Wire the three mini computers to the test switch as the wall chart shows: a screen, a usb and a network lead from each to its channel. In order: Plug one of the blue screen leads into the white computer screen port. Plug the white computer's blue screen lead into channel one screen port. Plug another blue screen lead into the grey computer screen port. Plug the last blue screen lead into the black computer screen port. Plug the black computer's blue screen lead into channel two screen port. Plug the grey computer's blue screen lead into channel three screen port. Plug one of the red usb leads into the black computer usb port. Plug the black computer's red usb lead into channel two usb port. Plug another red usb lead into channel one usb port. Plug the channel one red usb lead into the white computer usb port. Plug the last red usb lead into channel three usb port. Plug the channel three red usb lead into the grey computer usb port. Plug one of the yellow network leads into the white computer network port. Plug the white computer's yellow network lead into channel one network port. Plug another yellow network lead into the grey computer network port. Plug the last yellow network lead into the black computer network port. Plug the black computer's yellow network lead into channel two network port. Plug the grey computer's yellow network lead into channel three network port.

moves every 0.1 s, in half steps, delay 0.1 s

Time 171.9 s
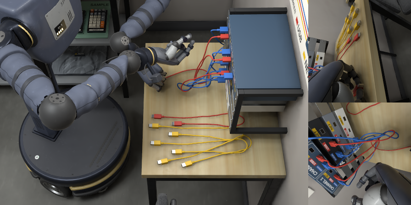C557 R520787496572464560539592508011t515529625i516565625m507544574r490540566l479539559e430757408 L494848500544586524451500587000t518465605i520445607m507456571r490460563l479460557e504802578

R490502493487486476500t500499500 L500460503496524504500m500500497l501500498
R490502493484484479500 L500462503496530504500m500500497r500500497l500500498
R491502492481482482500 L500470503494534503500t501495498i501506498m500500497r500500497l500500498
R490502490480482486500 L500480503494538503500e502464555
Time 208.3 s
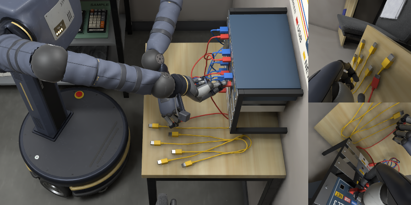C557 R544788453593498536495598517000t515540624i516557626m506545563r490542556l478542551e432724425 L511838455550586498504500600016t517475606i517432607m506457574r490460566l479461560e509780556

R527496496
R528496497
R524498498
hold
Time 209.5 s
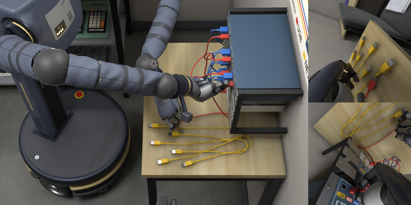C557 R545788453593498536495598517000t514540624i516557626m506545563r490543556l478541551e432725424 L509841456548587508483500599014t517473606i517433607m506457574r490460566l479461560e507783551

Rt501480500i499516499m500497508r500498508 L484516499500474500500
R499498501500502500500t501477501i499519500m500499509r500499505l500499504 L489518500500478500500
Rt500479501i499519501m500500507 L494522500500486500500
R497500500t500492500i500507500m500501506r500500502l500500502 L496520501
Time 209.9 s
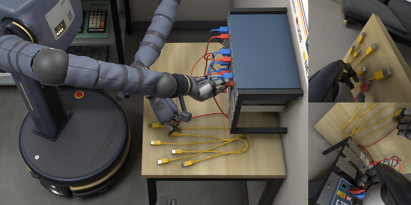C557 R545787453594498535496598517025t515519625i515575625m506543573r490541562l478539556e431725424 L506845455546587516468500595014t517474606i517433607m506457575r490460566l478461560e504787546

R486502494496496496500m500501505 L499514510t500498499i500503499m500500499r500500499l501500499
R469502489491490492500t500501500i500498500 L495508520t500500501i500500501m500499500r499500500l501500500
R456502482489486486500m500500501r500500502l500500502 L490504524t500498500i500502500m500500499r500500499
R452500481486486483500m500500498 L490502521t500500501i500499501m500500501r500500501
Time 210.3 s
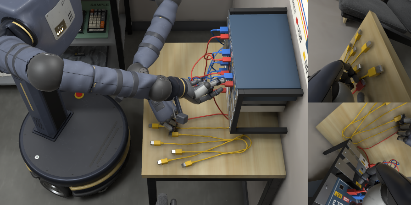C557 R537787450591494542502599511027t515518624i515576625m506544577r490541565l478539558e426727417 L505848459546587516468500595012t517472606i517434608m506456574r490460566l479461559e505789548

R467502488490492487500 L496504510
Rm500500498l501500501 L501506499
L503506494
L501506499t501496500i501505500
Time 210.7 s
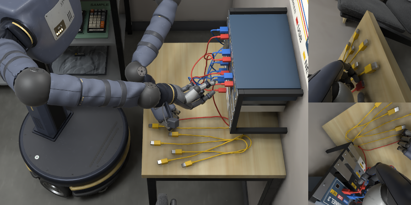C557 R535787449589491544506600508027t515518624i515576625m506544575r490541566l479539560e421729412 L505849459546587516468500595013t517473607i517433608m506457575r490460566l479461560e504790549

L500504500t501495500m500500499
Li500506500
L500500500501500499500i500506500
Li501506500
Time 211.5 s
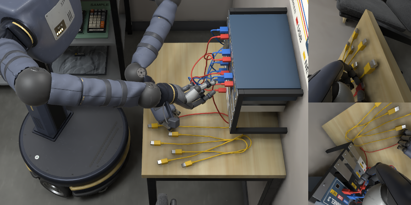C557 R535787449589491544506600508027t515518624i515576625m506544575r490541566l479539560e422729413 L505849460548586516468500595004t518468606i520441608m507457572r490460564l479461558e504790549

R489500497490500487500t500505500i500490500 Lt501487494m500500497r500500497
R477502495483500478500t500505500i500495500 Li497513493m500500497r500500497l501500497
R476502493479502473500t500505500i500495500 L496508499501500499500m500500497r500500497
R480502494477502472500t500504500i500497500 L494506500501502499500m500500497r500500497l500500498
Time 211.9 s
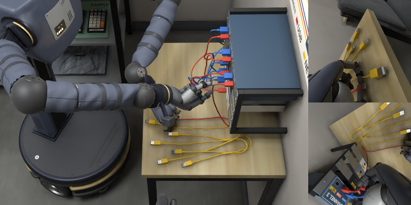C557 R531787449588484545519598497018t515523625i515569625m506544575r490541566l479539560e417735406 L506848459549586516467501594003t516468607i528443608m507457568r490460561l479461555e504790548

R483502497477504469500t500504500 L494490503501508501500t503486492m500500497l500500498e507484507
R483504497477504469500t500503499i500496499m500500499 L496474504501514504500t503486492i493511494m500500497r500499497l500500498
R482502496479504470500t500512497i501489497m500500497r500500498l500500498 L497462503501522507500
R482500496479502470500t500503499i500497499m500500499r500499500l500500499 L496460504503528508500t503490495i494510495m500499497l500499498
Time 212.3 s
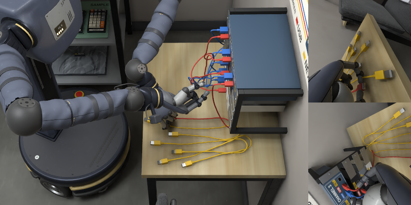C557 R527787448584471547542588478006t516531623i516560624m506544573r490541565l479539559e412748399 L504843460547588511479499598003t517466606i520441609m507457565r490459558l479461553e506785551

R482500499479500473500t500508498i501493498m500500498r500500498l500500498 L493470507507532510500t501495497i498508495r499499498
R483502497480496478500t499495502i499506502m500500502r500500501l500500501 L490480507510534513500i500509495
R483502494483492483500 L490484507510534513500t501494497m500499499r500499499l500499499
R483500494484488487500 L490482507510534513500t501493496r500498499
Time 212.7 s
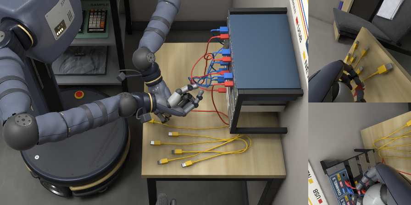C557 R523788447578467553555578468008t515530624i515563625m507544574r490540565l479539559e408758396 L503839461543590506501493600004t517467607i519441609m507455563r490459556l478459551e509779557

R483498497484482490500 L489484509510534513500t501492496i501510495l500499500
R483498497484478496500 L490484507510534513500t501491495i501511494
R483498494486476500500 L490486507510534513500t501490495e504472510
R484498493486474503500 L490484507510534513500t501489494i502512493
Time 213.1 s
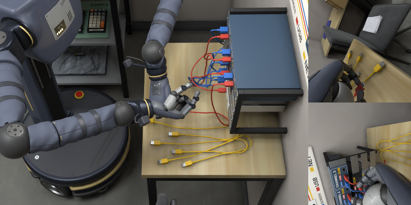C557 R519787447567470568563572469011t514528625i515565625m507544575r490540566l479539559e401763393 L500835462535593503527487595005t517467607i518441609m507455562r490457556l478458551e510774560

R484500493487470507500 L492484509509534511500
R484498493487466510500 L490484507504534510500t501488493i503513492
R484498493487466513500 L489486509500532508500t501487493i503514492
R486496494487466513500 L490486510496532510500t501489494i503512493
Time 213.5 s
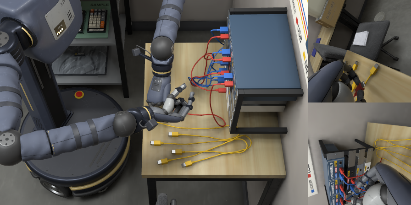C557 R515788446551482584564573477012t514528625i515565625m507544575r490540566l479539559e397769392 L497832464529596498551486585004t517467606i520441609m507455562r490457556l478458551e511772561

R487498499487466510500 L490486510496534510500t501493497i500508496
R486502500486466509500 L490486510493532510500i499508495
R483508503484466504500 L490486510489532509500i499508496
R482514504484468499500 L490486510486532509500
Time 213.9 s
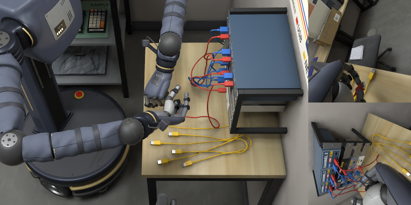C557 R511788446530494595564575485012t514528625i515565625m507544575r490540566l479539559e401770393 L495829465520597486571495571004t517467607i519441609m507455562r490457556l478458551e511777565

R479522510484470493500 L490486510483530509500
R477530511483472489500e509508503 L492486511480530509500t500492496i501509495
R477536514481472485500 L492488511479530507500e497526523
R476540519481472482500 L492488511479530507500
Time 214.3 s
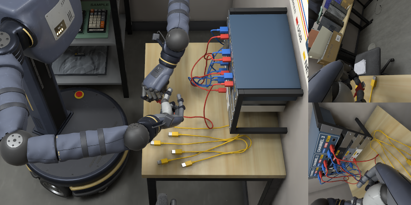C557 R506795449508505600572569491012t514528625i515565625m507544575r490540566l479539559e403772394 L492826467510595469585508553005t517467607i518441609m507455562r490457556l478458551e510783570

R476542519483472480500 L492486509480530509500t500491495i502510494
R475542517483472480500 L492488509480530509500
R475542517483474480500 L492488509479530507500
R475542520483474480500 L493488510479530507500
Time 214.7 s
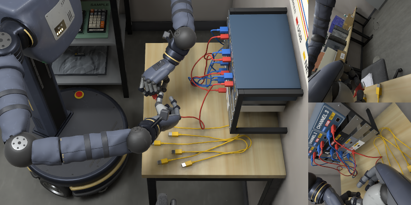C557 R500805452490518598583556498012t514528625i515565625m507544575r490540566l479539559e404777394 L490823468496589454593520530004t516467607i518441609m507455562r490457556l478458551e509789572

R473542521481472479500 L492490509485524507500
R475540520483474480500 L494492506489518506500
R479532516486478483500
R485522510491484489500 L500498500497502500500
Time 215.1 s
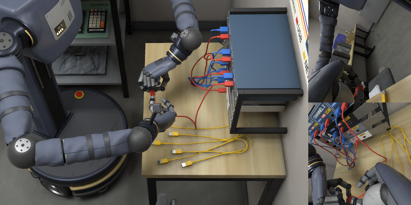C557 R494814456475532591589544508012t514528625i515565625m507544575r490540566l479539559e405780395 L489821469486584447595526515004t516467607i518441609m507455562r490457556l478458551e508793572

R492510506494492494500
R497504503 L500500500500500500500
hold
hold
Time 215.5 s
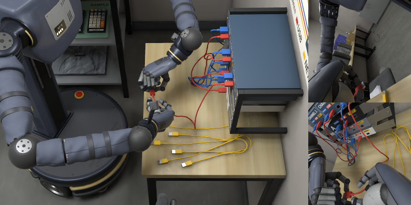C557 R493815457473535590590542511012t514528625i515565625m507544575r490540566l479539559e405781395 L489821469486584447595526515004t516467607i518441609m507455562r490457556l478458551e508793572

hold
hold
R508502500500500506500 L500500500501500493500
R518506501497498514500 L503500500504500484500
R531512500496496524500e557486519 L506502500507498476500
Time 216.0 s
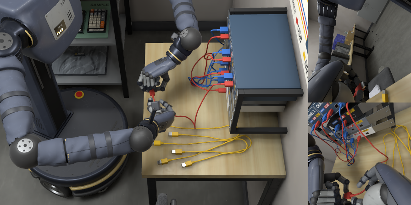C557 R494816457471534589588547511012t514528625i515565625m507544575r490540566l479539559e408781396 L489821469490585448597520515004t516467607i518441609m507455562r490457556l478458551e508791572

R540518500495496531500e572484529 L508504500508496469500e511460497
R544520501493496533500 L508504500510496467500t500493496i502509495
R542518502493494533500 L508502500508498466500
R533514501495496528500 L507502499508498466500
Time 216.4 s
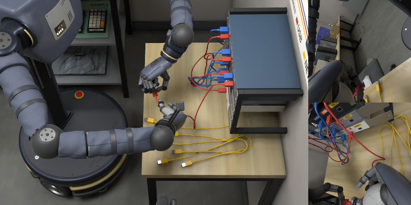C557 R504820457459529586572569512012t514528625i515565625m507544575r490540566l479539559e425778404 L492822469515588455598492518004t516467607i518441609m507455562r490457556l478458551e510783571

R521510501496498518500 L507502499510498465500
R511504500497498509500 L507504499510498465500i501508496
L504504499510496465500
L506506500510496467500e501462479
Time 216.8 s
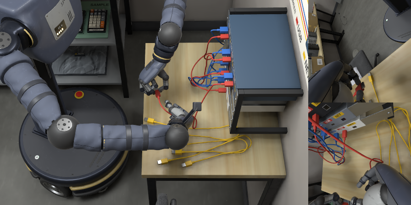C557 R506821457456527586567573511012t514528625i515565625m507544575r490540566l479539559e431778408 L494823469536585461593469519004t516467607i518441609m507455562r490457556l478458551e511776567

L508506500510498467500i502509495
L508506500510498465500
L507506499510498465500
L507506499510498465500i501508496
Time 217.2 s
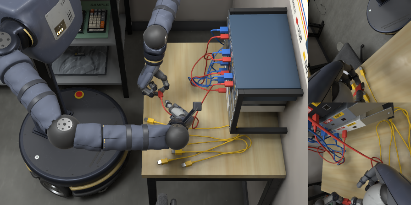C557 R506821457456527586567573511012t514528625i515565625m507544575r490540566l479539559e431778408 L497824469560574468580443517004t516467606i519441609m507455562r490457556l478458551e511769561

L508506500508496466500
L510506499508496466500
L510506499510498467500
L506506500507498473500
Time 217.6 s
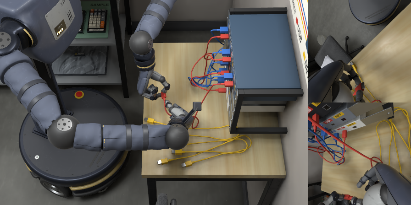C557 R506821457456527586567573511012t514528625i515565625m507544575r490540566l479539559e431778408 L500825469575560473565426515004t515467606i519441609m507455562r490457556l478458551e509764554

L503504500505498480500e493486476
hold
Rr499499501
L501500501500500500500
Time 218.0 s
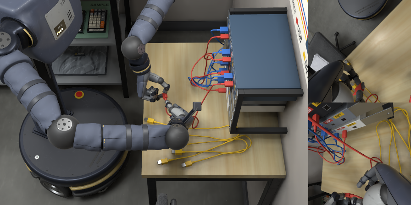C557 R506821457456527586567573511012t514528625i515565625m507544575r490540566l479539559e431778408 L500825469580554475558420513004t515467606i519441609m507455562r490457556l478458551e508762551

hold
hold
hold
R490502510501504496500r500501500
R483506520501506490500
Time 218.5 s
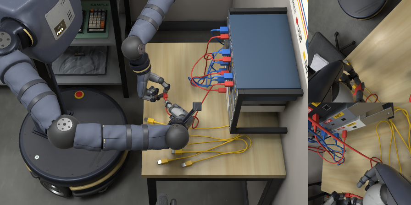C557 R506821457457528586568573511012t514528625i515565625m507544575r489540567l479539559e429778407 L501825469580554475558420513004t515467606i519441609m507455562r490457556l478458551e508762551

R478510528501506487500r501501499
R476510536504506487500t500506500i500496500
R480510534503504491500i500495500
R487508527t500506500i500494500
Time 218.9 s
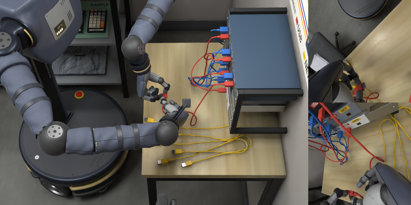C557 R501823464463529588574566509009t515530625i515564626m507544575r490541566l479539559e422780403 L501825469580554475558420513004t515467606i519441610m507455562r490457556l478458551e508762551

R493506516t501501500i501494500
Ri501494500
R500500500501502501500
Rt501515495i502487495m500500498r500500499l500500499
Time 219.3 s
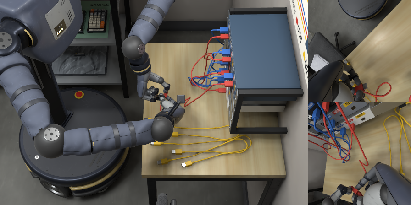C557 R500824466463530588575566509003t515532625i516558626m507544575r490541566l479539559e422780403 L501825469580554475558420513004t516467606i519441610m507455562r490457556l478458551e508762551

R500498500501502499500t503529489i505475488m500500497r500500497l500500497
Rt504537483i507467481m500500497l501500497
Rm500500497r500500497
R499500499501500501500m500500497r499500497l501501498 Lt501495498i501507497
